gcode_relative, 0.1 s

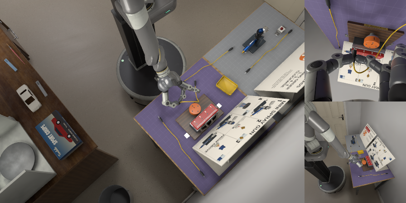R 586 -138 144, 70 -1 -72, -15 98 -16, 3, tips 0 -17 159, 30 107 171, 0 10 161, -30 107 171. Base. Camera 903 -377 1388, -30 10 -95, 56 82 -9

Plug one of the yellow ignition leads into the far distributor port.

G91 G1 X13.5 Y17.8 Z-2.2 A2.6 B-3.4 C-0.4 S0.0
